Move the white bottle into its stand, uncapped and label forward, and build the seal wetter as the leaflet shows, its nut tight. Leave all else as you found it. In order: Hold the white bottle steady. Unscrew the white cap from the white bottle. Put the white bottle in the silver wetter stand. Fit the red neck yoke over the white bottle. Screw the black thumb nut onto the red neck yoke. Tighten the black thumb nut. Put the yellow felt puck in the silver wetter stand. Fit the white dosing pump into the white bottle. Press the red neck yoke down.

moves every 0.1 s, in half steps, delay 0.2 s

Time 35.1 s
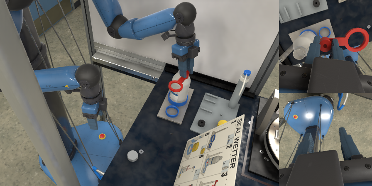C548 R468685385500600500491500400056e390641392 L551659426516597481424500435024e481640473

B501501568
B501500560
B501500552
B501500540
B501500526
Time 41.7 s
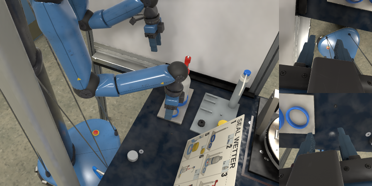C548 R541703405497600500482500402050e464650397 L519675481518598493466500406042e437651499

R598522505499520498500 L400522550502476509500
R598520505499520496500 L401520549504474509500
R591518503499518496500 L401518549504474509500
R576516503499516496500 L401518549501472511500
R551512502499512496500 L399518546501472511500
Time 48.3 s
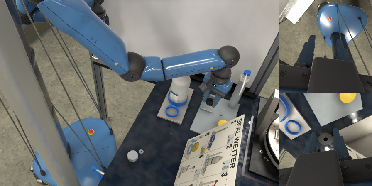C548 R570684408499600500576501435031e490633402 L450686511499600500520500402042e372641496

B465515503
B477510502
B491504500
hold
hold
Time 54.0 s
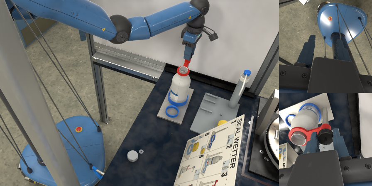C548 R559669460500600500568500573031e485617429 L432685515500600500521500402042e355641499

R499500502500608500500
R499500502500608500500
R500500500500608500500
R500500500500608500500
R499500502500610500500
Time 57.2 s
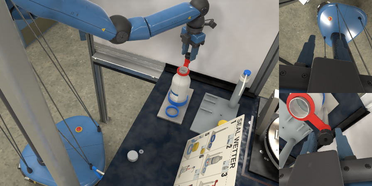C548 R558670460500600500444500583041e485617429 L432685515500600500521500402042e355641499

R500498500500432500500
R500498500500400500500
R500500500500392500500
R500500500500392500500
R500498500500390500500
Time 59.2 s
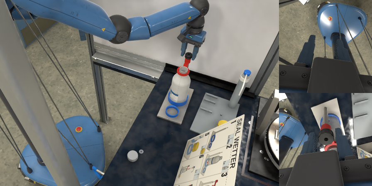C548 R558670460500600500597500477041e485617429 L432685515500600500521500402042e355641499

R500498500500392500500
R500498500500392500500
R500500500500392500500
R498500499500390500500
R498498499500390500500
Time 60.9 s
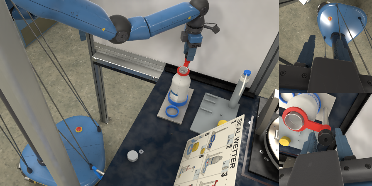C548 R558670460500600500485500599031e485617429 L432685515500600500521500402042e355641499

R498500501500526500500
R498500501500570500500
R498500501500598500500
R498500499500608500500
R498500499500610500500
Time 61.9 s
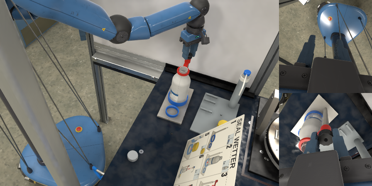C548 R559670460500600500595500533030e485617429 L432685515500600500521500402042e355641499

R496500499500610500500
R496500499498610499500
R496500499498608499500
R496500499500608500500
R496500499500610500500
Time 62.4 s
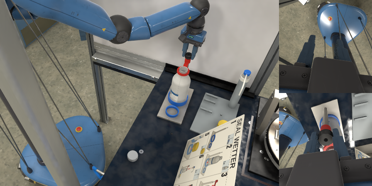C548 R559670460500600501569500428030e485617429 L432685515500600500521500402042e355641499

R494500498498610499500
R494500500498610499500
R496500501500608500500
R496500501499608502500
R496500501499608502500
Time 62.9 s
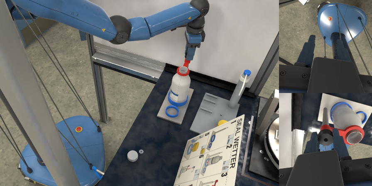C548 R559670460501600501472501404030e485617429 L432685515500600500521500402042e355641499

R496500501500610500500
R496500501499610502500
R495500503499608502500
R495500503500608500500
R495500503500610500500
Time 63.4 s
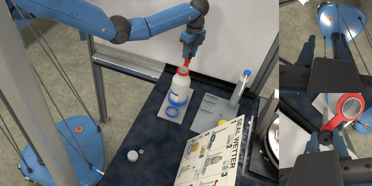C548 R559670459500600500406500466030e485617429 L432685515500600500521500402042e355641499

R497500503500610500500
R497500503500608500500
R498500501500608500500
R498500501500584500500
R498500501500540500500
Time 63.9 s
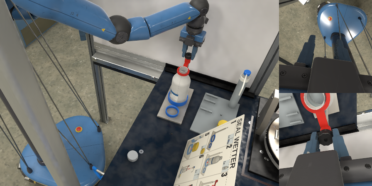C548 R559670459500600500423500564030e485617429 L432685515500600500521500402042e355641499

hold
hold
R498500501500500500510
hold
hold
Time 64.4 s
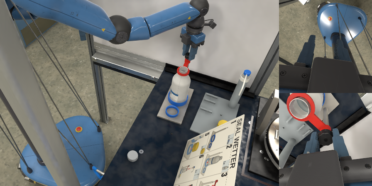C548 R558670459500600500444500583030e485617429 L432685515500600500521500402042e355641499

hold
hold
hold
R500500500500492500500
R500500500500454500500
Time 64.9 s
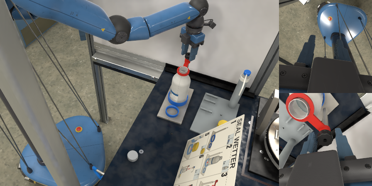C548 R558670460500600500444500583040e484617429 L432685515500600500521500402042e355641499

R500500500500412500500
R500498500500394500500
R500498500500390500500
R500500500499390502500
R500500500499392502500
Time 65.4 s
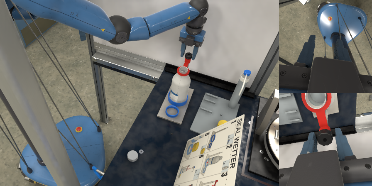C548 R558670460501600500402501521040e484617429 L432685515500600500521500402042e355641499

R500498500500392500500
R500498500502390501500
R500500500500390500500
R500500500500392500500
R498500499500392500500
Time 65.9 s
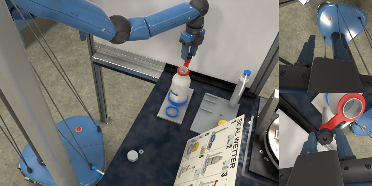C548 R558670460500600500433500426040e485617429 L432685515500600500521500402042e355641499

R500500500500392500500
R500500500499390502500
R500498500499390502500
R500498500500392500500
R500500500500392500500
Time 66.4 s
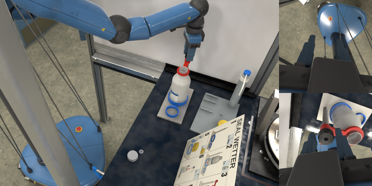C548 R558670460500600500530500405040e485617429 L432685515500600500521500402042e355641499

R498500499500390500500
R500498500500390500500
R500500500500392500500
R500500500500392500500
R500500500500392500500
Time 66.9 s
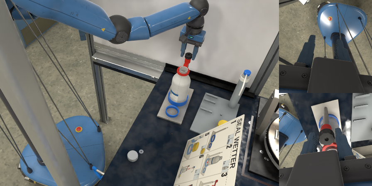C548 R558670460500600500599500487040e485617429 L432685515500600500521500402042e355641499

R500498500500392500500
R500498500500390500500
R498500499500390500500
R498500499500392500500
R500500500500392500500
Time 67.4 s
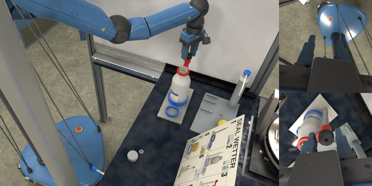C548 R558670460500600500569500573040e485617429 L432685515500600500521500402042e355641499

R500500500500390500500
R500498500500398500500
R500498500500436500500
hold
hold
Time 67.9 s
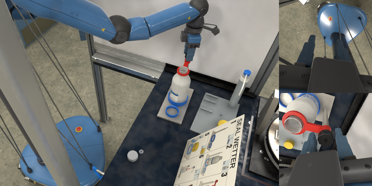C548 R558670460500600500487500599040e485617429 L432685515500600500521500402042e355641499

R500500500500500500460
hold
hold
hold
hold
hold
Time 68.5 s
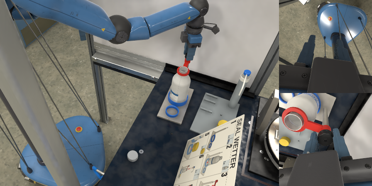C548 R558670460500600500485500599029e485617429 L432685515500600500521500402042e355641499

R500500500500508500500
R500500500500546500500
R500500500500588500500
R500500500500606500500
R500500500500608500500
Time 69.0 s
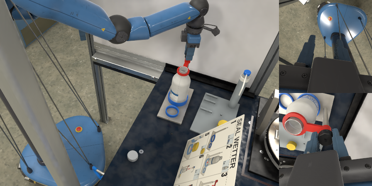C548 R558670460500600500520500598029e485617429 L432685515500600500521500402042e355641499

R498500499500610500500
R498500499500610500500
R498500499500608500500
R498500499500608500500
R498500499500608500500
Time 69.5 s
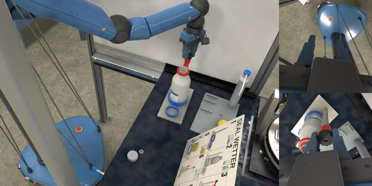C548 R559670460500600500595500533029e485617429 L432685515500600500521500402042e355641499

R496500499500610500500
R496500499500610500500
R496500499498608499500
R496500499498608499500
R494500498498610499500
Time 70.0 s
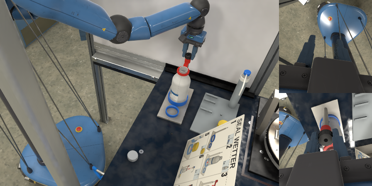C548 R559670460500600501576501435029e485616429 L432685515500600500521500402042e355641499

R494500498498610499500
R494500498498610499500
R494500498498608499500
R494500500498608501500
R494500500498610501500
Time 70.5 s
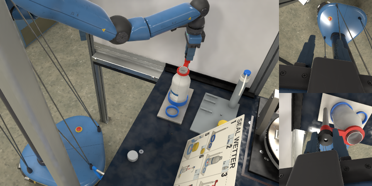C548 R559670460500600501472501404029e485617429 L432685515500600500521500402042e355641499

R494500500498610501500
R496500501499608502500
R495500503499608502500
R495500503499610502500
R495500503499608502500
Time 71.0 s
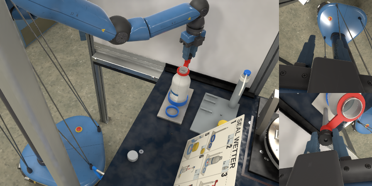C548 R559670459501600500403501476029e485617429 L432685515500600500521500402042e355641499

R495500503499608502500
R497500503499610502500
R497500503499610502500
R497500503500602500500
R498500501502562501500
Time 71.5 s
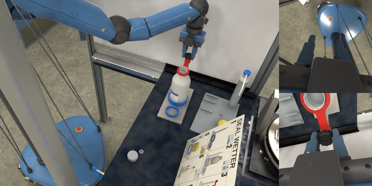C548 R559671459501600500423501564029e485617429 L432685515500600500521500402042e355641499

hold
hold
R499500502502500501500
hold
hold
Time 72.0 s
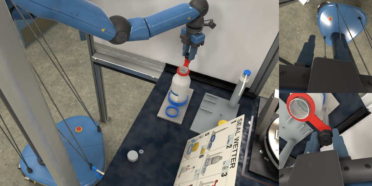C548 R558671459501600500444501583029e484617429 L432685515500600500521500402042e355641499

R499500502501500502511
hold
hold
hold
hold
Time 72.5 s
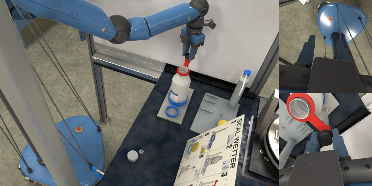C548 R558671459500600499444501583029e485617429 L432685515500600500521500402042e355641499

R500498500500500500500
R498498499500492500500
R498500499500454500500
R500500500500414500500
R500500500500394500500
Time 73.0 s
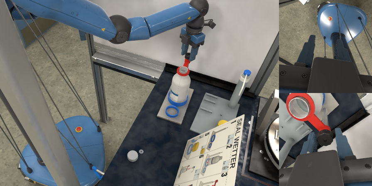C548 R558671460500600500432500573040e485617429 L432685515500600500521500402042e355641499

R500498500500392500500
R500498500500392500500
R500500500500392500500
R500500500500390500500
R500500500499390502500
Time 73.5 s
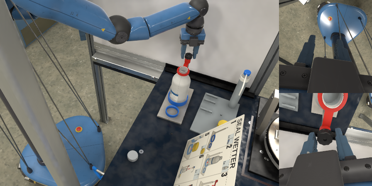C548 R558671460501600500402501480040e484617429 L432685515500600500521500402042e355641499

R498500499499392502500
R500498500500390500500
R500500500500390500500
R500500500500392500500
R498500499500392500500
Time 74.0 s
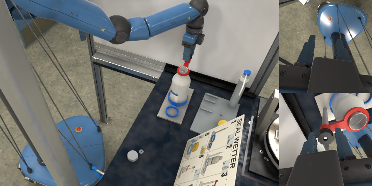C548 R558671460500600500478500402040e484617429 L432685515500600500521500402042e355641499

R500498500499392502500
R500500500499390502500
R500500500500390500500
R498500499500392500500
R500498500500392500500
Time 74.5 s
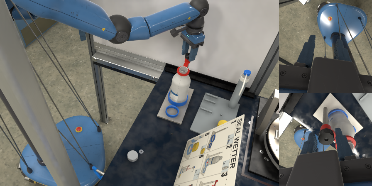C548 R558671460500600500566500425040e485617429 L432685515500600500521500402042e355641499

R500498500500392500500
R500498500500390500500
R500500500500390500500
R500500500500392500500
R500500500500392500500
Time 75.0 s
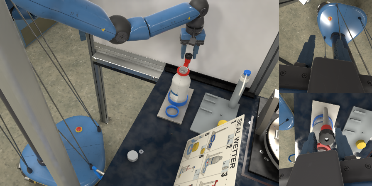C548 R558671460500600500598500519040e485617429 L432685515500600500521500402042e355641499

R500498500500390500500
R500498500500390500500
R500500500500390500500
R498500499500392500500
R498500499500400500500
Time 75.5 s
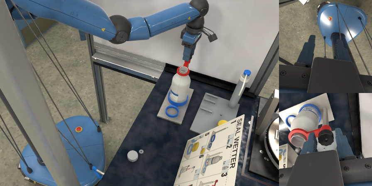C548 R558671460500600500533500594040e485617429 L432685515500600500521500402042e355641499

R500500500500436500500
hold
hold
R500498500500500500460
hold
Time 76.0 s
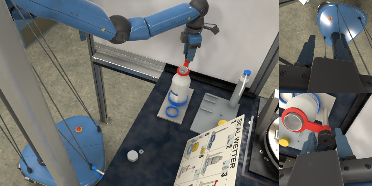C548 R558671460500600500485500599040e485617429 L432685515500600500521500402042e355641499

hold
hold
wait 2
R500500500500508500500
R500500500500546500500
R500500500500588500500
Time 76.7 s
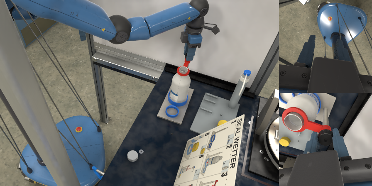C548 R558671460500600500486500599030e485617429 L432685515500600500521500402042e355641499

R500500500500606500500
R498500499500608500500
R498500499500608500500
R498500499500610500500
R498500499500610500500
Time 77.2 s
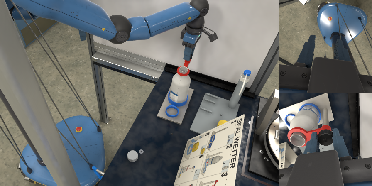C548 R558671460500600500566500576030e485617429 L432685515500600500521500402042e355641499

R498500499500610500500
R498500499500610500500
R496500499500608500500
R496500499498608499500
R496500499498610499500
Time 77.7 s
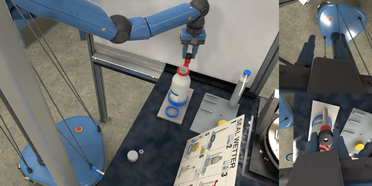C548 R559671460500600500596500471030e485617429 L432685515500600500521500402042e355641499

R496500499500610500500
R494500498500608500500
R494500498498608499500
R494500498500608500500
R494500500500610500500
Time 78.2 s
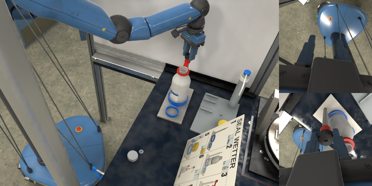C548 R559671460500600500534500406030e485617429 L432685515500600500521500402042e355641499

R494500500498610499500
R494500500499610502500
R496500501499610502500
R496500501499608502500
R495500503500608500500
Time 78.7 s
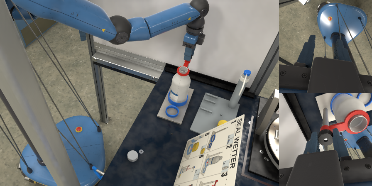C548 R559671459500600500435501424030e485617429 L432685515500600500521500402042e355641499

R495500503500608500500
R495500503500608500500
R495500503500610500500
R497500503500610500500
R497500503500608500500
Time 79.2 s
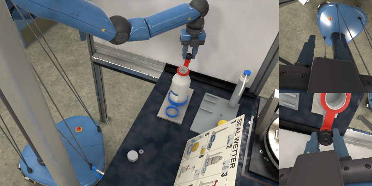C548 R559671459500600500404500527030e484617429 L432685515500600500521500402042e355641499

R498500501500600500500
R498500501500564500500
hold
hold
hold
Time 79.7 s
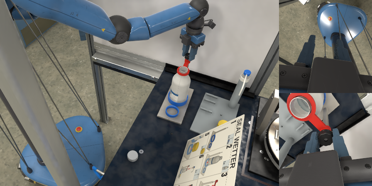C548 R558671459500600500444500583030e485617429 L432685515500600500521500402042e355641499

R499500502500500500510
hold
hold
hold
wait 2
R498500499500478500500
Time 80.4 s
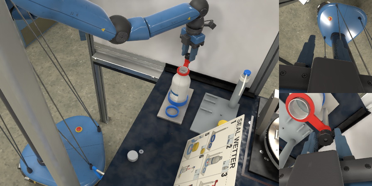C548 R558671460500600500444500583040e485617429 L432685515500600500521500402042e355641499

R498500499500438500500
R500498500500410500500
R500498500500402500500
R500500500500402500500
R500500500500402500500
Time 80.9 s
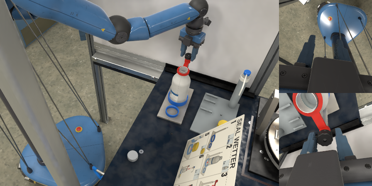C548 R558671460500600500407500537040e484617429 L432685515500600500521500402042e355641499

R500500500499402502500
R500500500499402502500
R500498500500402500500
R500498500500402500500
R498500499500402500500
